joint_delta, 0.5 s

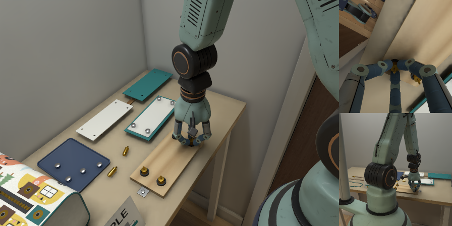R joints 6 23 136 3 14 -19, 313 -34 31, 0 0 -100, 98 18 0, 10, tips 0 -14 146, 11 6 146, -12 6 146. Torso joints 279. Base. Camera 12 346 540, 54 -54 -65, -72 -69 -3

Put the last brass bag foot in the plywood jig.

R500503500500498500511t500496500i505503500m495503500
